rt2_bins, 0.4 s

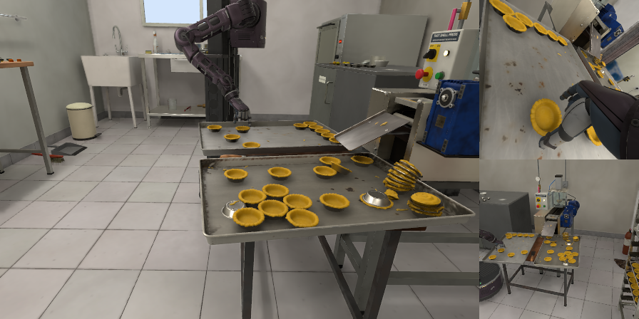R 139 -346 48, 0 0 -100, 95 -31 0, 52, tips 12 -4 104, 12 83 105, 5 37 62, -8 33 55, -17 33 50. Base. Camera 561 -1525 359, -32 87 -37, 94 35 2

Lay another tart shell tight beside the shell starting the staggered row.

0 129 128 109 128 128 128 83 128 127 128 128 130 128 128 128 128 128 128 128 128 128 128 128 128 128
